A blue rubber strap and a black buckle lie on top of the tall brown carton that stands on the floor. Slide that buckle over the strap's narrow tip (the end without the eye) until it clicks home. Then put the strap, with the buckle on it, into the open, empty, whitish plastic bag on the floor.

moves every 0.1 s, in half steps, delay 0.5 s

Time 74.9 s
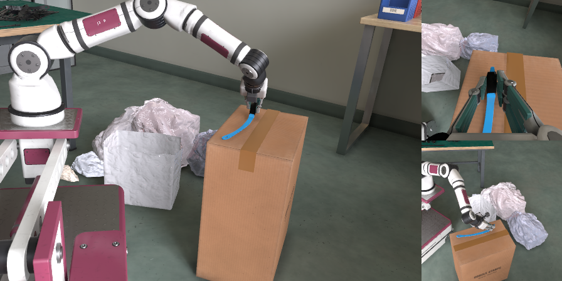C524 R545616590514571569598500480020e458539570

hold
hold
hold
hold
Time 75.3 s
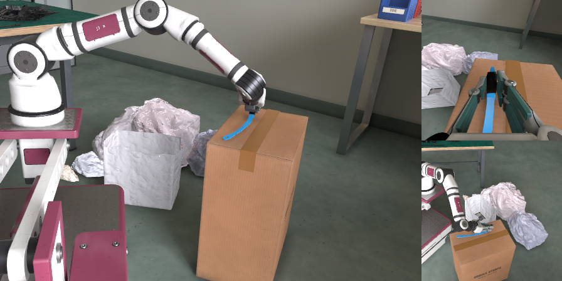C524 R544615588517550585598500480020e460543560

hold
R499498497
R497500497
R498502495
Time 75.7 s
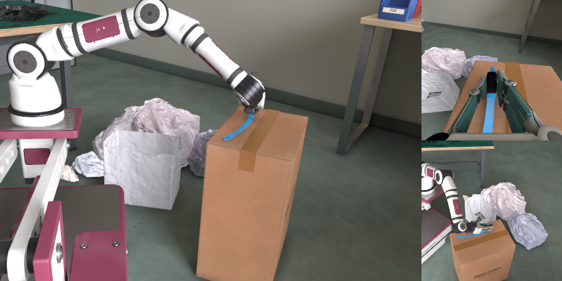C524 R544615587518547586598500480020e460544558

hold
R500502496
hold
R498504495
R498506495
hold
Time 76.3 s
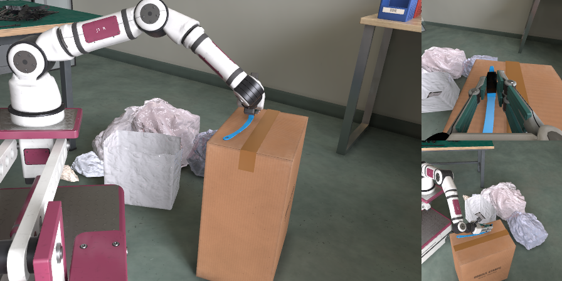C524 R544616587518547586598500480020e461544558

R498508493
R498510493
R498512493
R500496500
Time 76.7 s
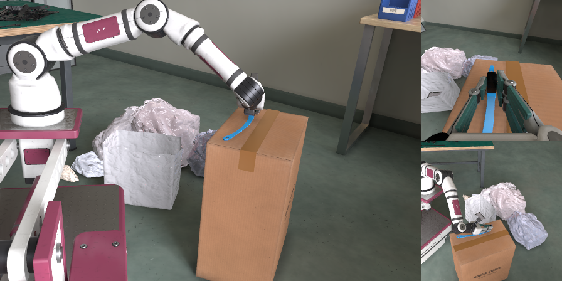C524 R544616587518547587598500480020e461544558

hold
R498498499500500500500
R498498499
hold
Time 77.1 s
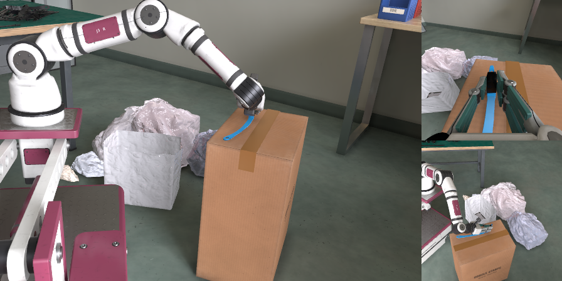C524 R544616586518546587598500480020e461544557

hold
R499482508
R497462518497498501500
R488436525494494500500
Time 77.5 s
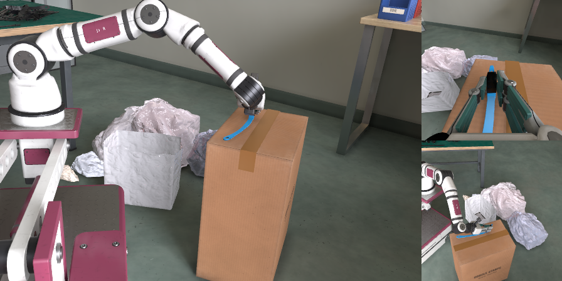C524 R544616586518547587598500480020e461544558

R476422529491490501500
R469416531491486501500
R466416534491484501500
R460420536489482500500
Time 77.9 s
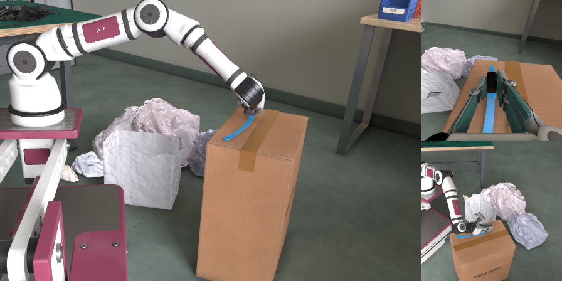C524 R544615587518547587598500480020e460544558

R453430540489478500500
R442440546489472500500
R435454552490466498500
R431470553490462498500
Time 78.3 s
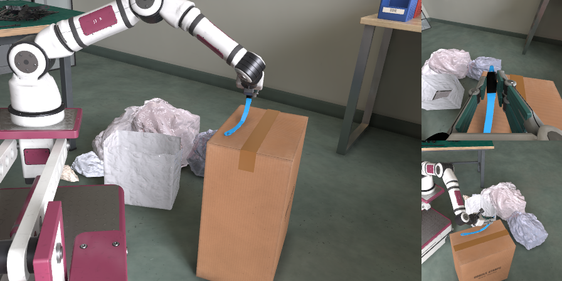C524 R540600593512552585599500486020e455533564

R431482551492462499500
R431486551493462497500
R431490551493464497500
R434494550493464497500
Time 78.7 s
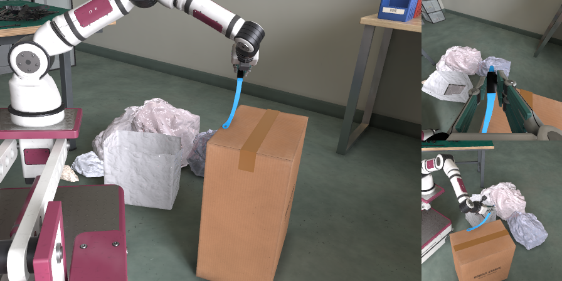C524 R529586602498559581600499503020e449523570

R432498549493462497500
R433506547491462496500
R433512547491464495500
R433520547492464493500
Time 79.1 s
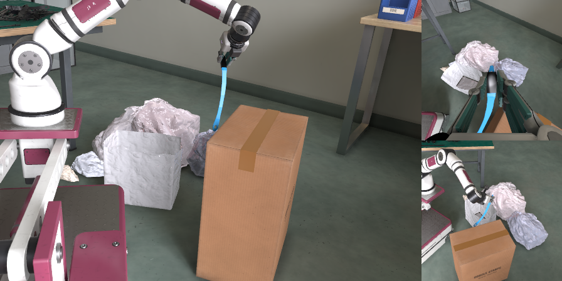C524 R514581614478564573595498531020e444519577

R434528543494464493500
R434538543494464493500
R434546543493464491500
R437552540494464489500
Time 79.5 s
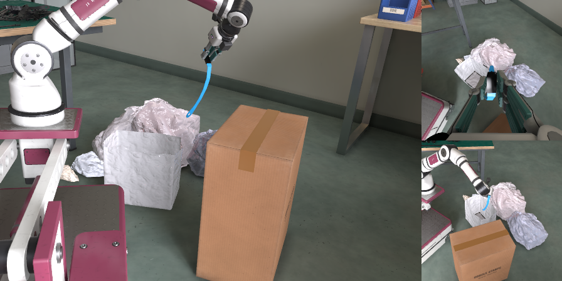C524 R500582625461569561583498555020e439517585

R438558538494466489500
R438564538494466489500
R439564537494466489500
R440564539494466489500
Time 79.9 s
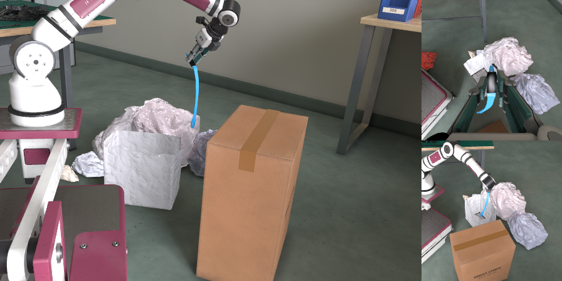C524 R485589635450574545565498576020e434516594

R440562539495466490500
R439562537495466490500
R444558534495470490500
R465534523497480492500
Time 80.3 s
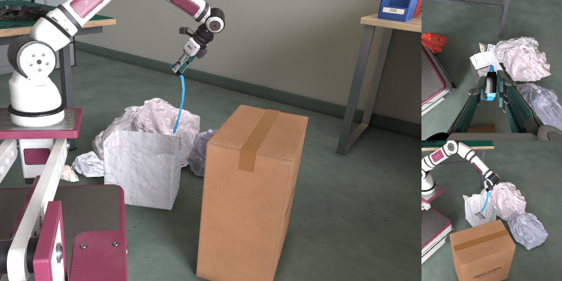C524 R472603644447580527543498590020e428516604

R489508506
hold
hold
hold
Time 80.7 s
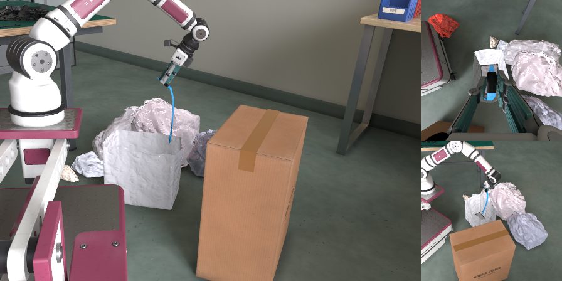C524 R458618653448585510518499598020e423520614

hold
R498496499
hold
hold
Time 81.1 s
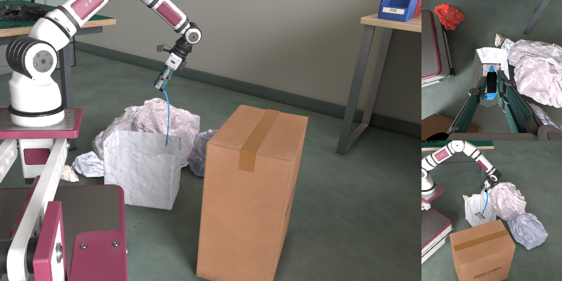C524 R454622656451587504509501600020e420521618

hold
hold
hold
R501496498
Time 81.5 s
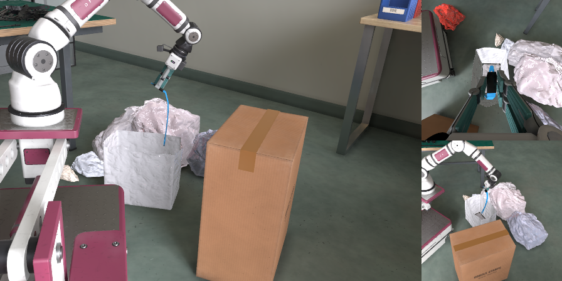C524 R454622656450587504509500600020e420521618

hold
hold
hold
hold
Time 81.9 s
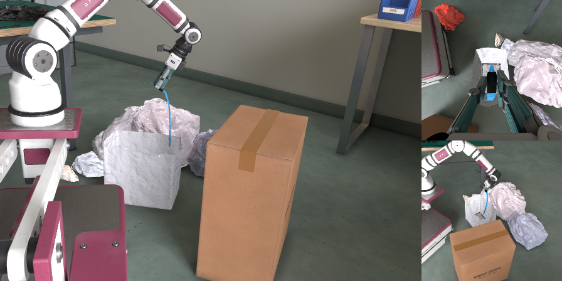C524 R454622656450587504509500600020e420521618

hold
hold
hold
hold
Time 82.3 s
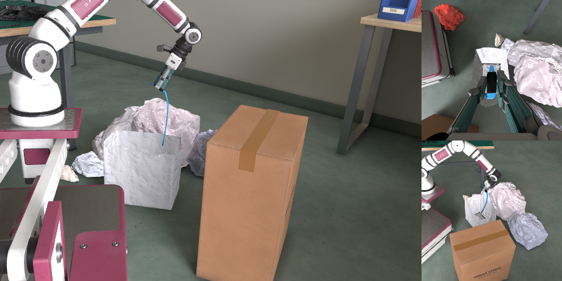C524 R454622656450587504509500600020e420521618

hold
hold
hold
R503542499
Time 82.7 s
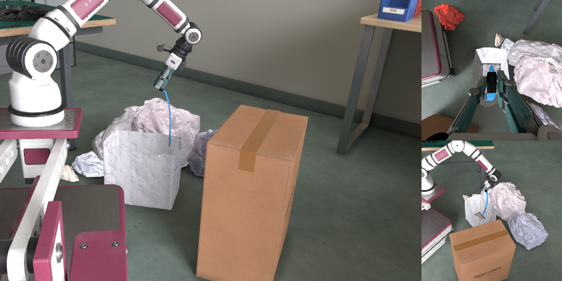C524 R454622656450587504509500600020e420521618

R507590498
R507610498
R507606498
R507606498
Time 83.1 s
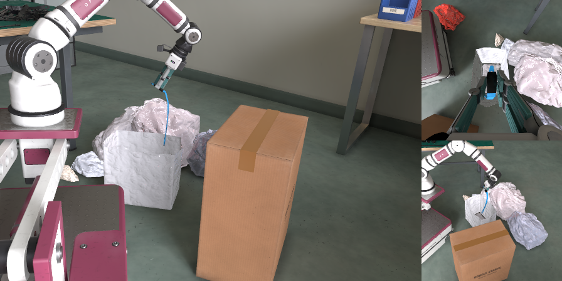C524 R454622656450587504509500600020e420521618

R508604497
R508606497
R507604498
R504600500
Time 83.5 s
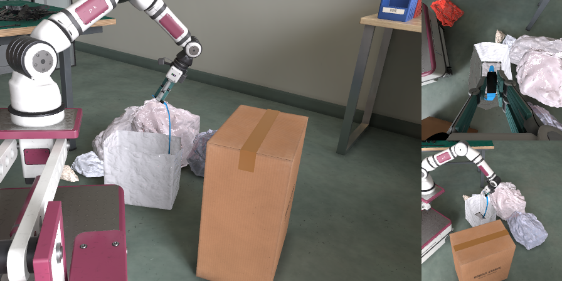C524 R455638656450587504509501600020e425530621

R503592499
R501586498
R496584499
R485576501
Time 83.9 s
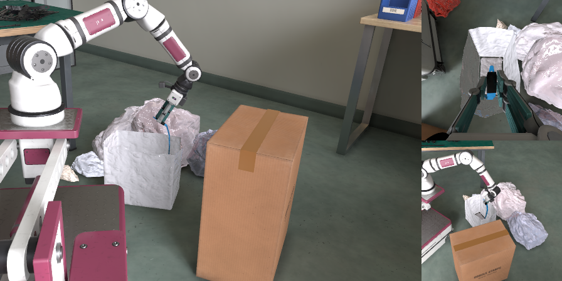C524 R457662655450587504509501600020e432547625

R467568502
R448550506
R436536505
R430528505
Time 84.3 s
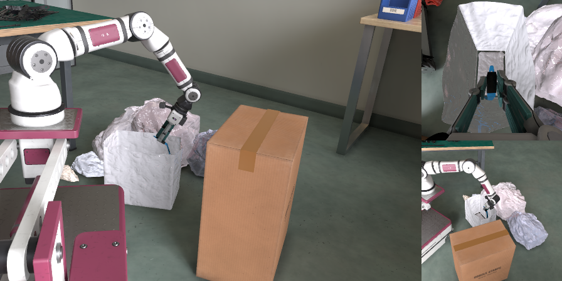C524 R458684655450587504509501600020e437564627

R431530506
R435540507
R442548506e490530509
R447552503
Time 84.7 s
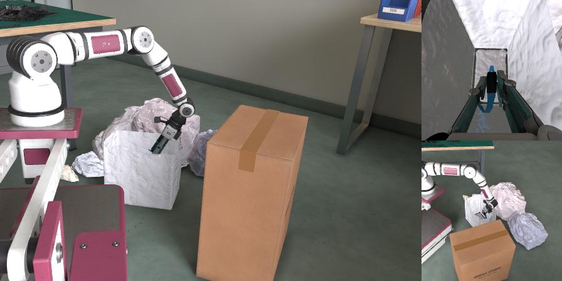C524 R451700656450587504509501600020e436575629

R452556503
R453558506
R457560505
R467558502
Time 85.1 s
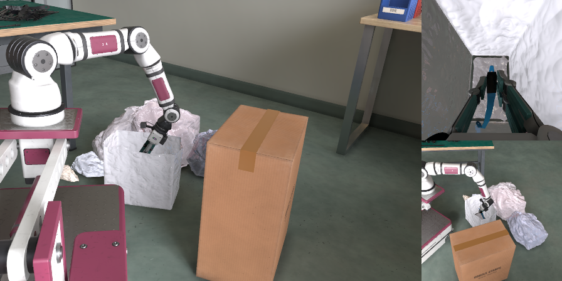C524 R436708657451587504509501600020e431577634

R476560501
R483560500
R487558499
R493544502503500499500
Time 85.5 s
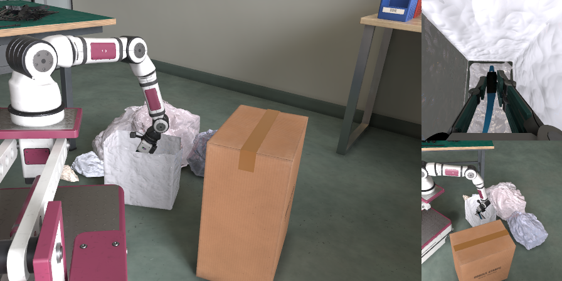C524 R425721658450587504509501600020e429586635

R496532500
R497526501
R498526499
R498514499
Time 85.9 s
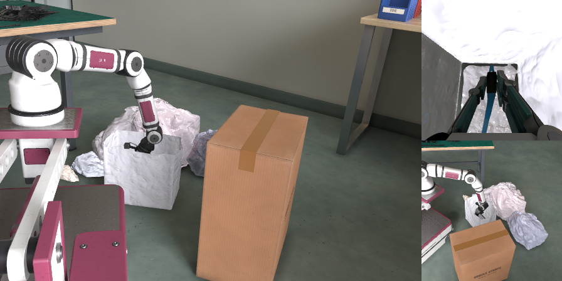C524 R419735659450587503509501600020e426600635

hold
hold
hold
R500496500500500500522
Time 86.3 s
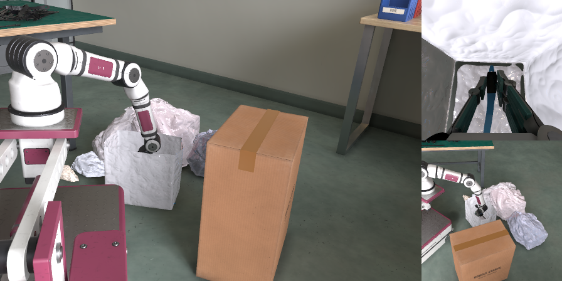C524 R418744659451587504509500600020e424609634

hold
hold
hold
R502490501
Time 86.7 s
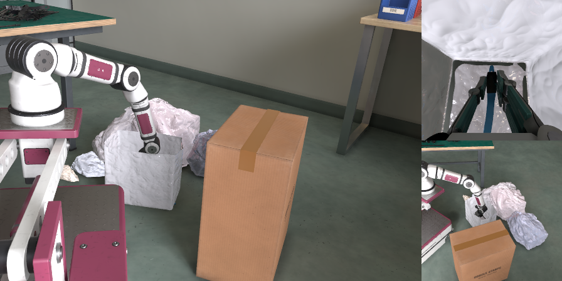C524 R418746659451587504509500600020e424612633

R509460499
R518428498
R522412498
R522410498
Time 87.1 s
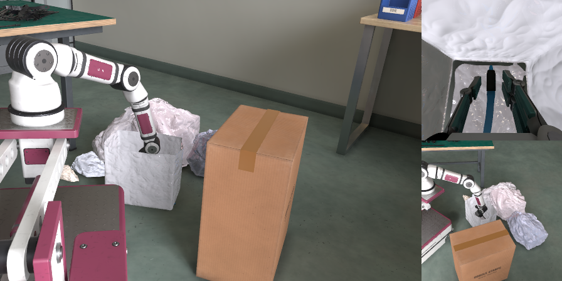C524 R418746659451587504509500600042e424612633

R522410498
R520408499
R518402498
R518396498
